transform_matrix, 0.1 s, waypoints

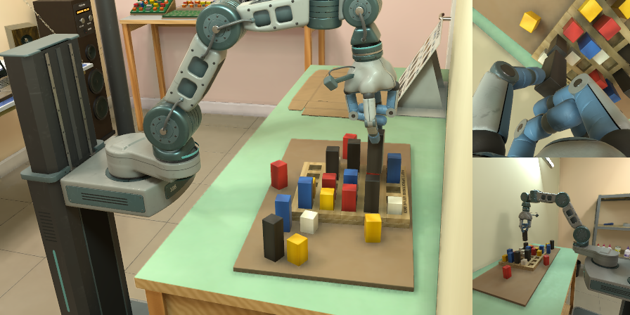R 678 -12 1078, 14 0 -99, -2 100 0, 28, tips 0 -24 158, -16 0 128, 0 23 158, 22 0 96. Base. Camera 803 -1115 1536, -34 84 -42, 94 35 -7
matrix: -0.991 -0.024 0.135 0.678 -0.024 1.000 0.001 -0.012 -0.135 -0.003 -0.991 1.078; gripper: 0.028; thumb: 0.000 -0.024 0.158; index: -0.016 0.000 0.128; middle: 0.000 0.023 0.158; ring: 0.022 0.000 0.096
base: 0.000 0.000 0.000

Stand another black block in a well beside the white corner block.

matrix: -0.989 -0.041 0.139 0.717 -0.040 0.999 0.004 0.040 -0.139 -0.002 -0.990 1.027; gripper: 0.013; thumb: 0.000 -0.020 0.157; index: -0.020 0.000 0.124; middle: 0.000 0.016 0.155; ring: 0.023 0.000 0.099
base: 0.000 0.000 0.001
